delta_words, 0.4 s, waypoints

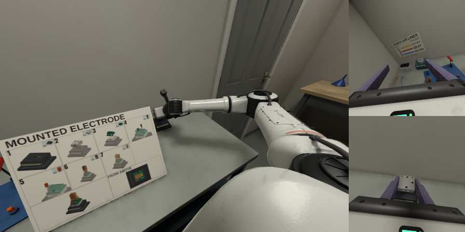R -92 390 613, -38 57 73, 89 0 46, 54. L -585 33 -173, -78 27 56, 62 34 71, 128. Base. Head -42 34. Camera 1374, 0 56 83, 100 0 0

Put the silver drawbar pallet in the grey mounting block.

R down 6 tipaway 0 close 10 L near 1 B500500500 E500500
